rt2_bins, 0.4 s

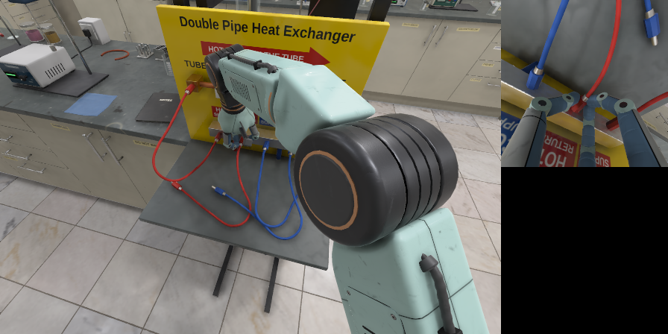R 523 382 1011, 22 1 -97, -7 100 -1, 9, tips 0 -16 146, 9 7 143, -1 9 142. Base. Head 14 49. Camera 51 229 1459, 64 16 -75, 25 -97 0

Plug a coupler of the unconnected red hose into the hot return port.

0 107 128 138 128 128 132 177 128 102 138 155 143 141 101 142 141 128 128 128 128 128
